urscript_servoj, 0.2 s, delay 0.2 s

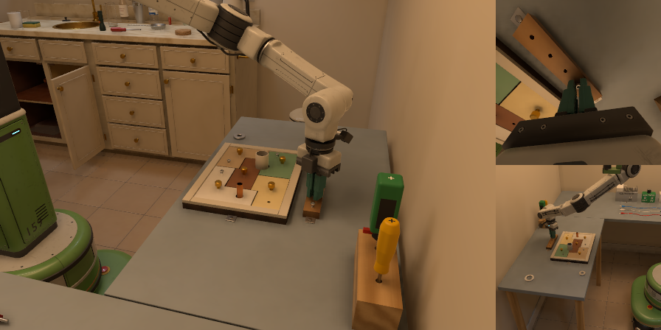R joints -40 64 102 58 -73 -67 96, 868 36 39, 0 0 -100, 87 -50 0, 10. Torso joints 548. Base. Camera 918 -781 560, -23 84 -48, 96 26 0
servoj([-0.6973, 1.1203, 1.7772, 1.0080, -1.2756, -1.1734, 1.6765])
rq_move(229)
set_torso([0.548])
set_base([0.000, 0.000, 0.0000])

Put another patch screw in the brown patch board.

servoj([-0.7758, 1.1776, 1.7877, 1.1853, -1.2716, -1.2375, 1.5909])
rq_move(255)
set_torso([0.549])
set_base([0.000, 0.000, 0.0002])
